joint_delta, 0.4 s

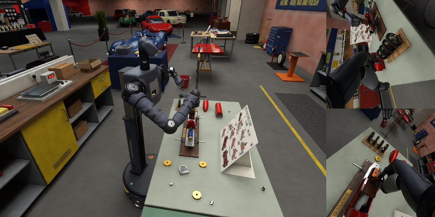R joints 59 9 -66 101 77 -78 -24, 382 123 158, 0 0 -100, -26 97 0, 0, tips 16 36 124, 16 56 125, 6 45 63, -10 43 56, -22 42 51. L joints -50 17 84 118 104 -92 -112, 145 535 148, 50 30 -81, -50 87 1, 44, tips 15 -6 125, 15 -87 126, 6 -43 74, -10 -40 66, -21 -40 59. Torso joints 759. Base. Camera 728 -1092 892, -39 78 -49, 90 43 -3

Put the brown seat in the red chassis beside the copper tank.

R493502495499494506496500t502515495i502487494m500500500r500500500l500499500 L500500500500500500500501t500500500i500500500m500500500r500500500l499500500 B500500500
